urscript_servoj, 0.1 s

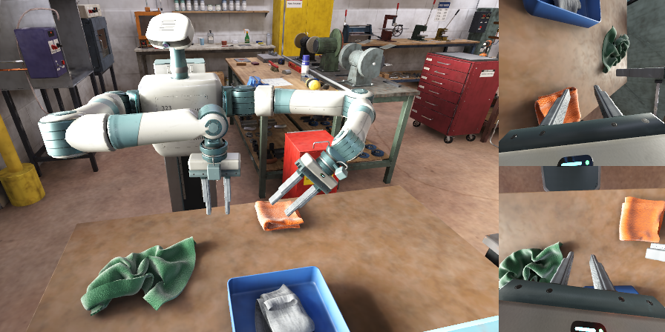R joints 99 6 -87 94 -81 93 -82, 541 82 992, 0 1 -100, 17 99 0, 40. L joints 97 71 -99 109 130 -62 27, 530 271 969, 0 -71 -71, 0 -71 71, 60. Torso joints 643. Base. Camera 1210 40 1499, -86 17 -49, 19 98 0
servoj([1.7339, 0.1134, -1.5213, 1.6431, -1.4053, 1.6193, -1.4334]) # right
rq_move(175) # right
servoj([1.6949, 1.2325, -1.7362, 1.9029, 2.2745, -1.0736, 0.4662]) # left
rq_move(135) # left
set_torso([0.643])
set_base([0.000, 0.000, 0.0000])

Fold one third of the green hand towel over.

servoj([1.7341, 0.1085, -1.5220, 1.6389, -1.4053, 1.6200, -1.4330]) # right
servoj([1.6930, 1.2355, -1.7359, 1.9005, 2.2770, -1.0752, 0.4600]) # left
set_base([0.005, -0.053, -0.0003])
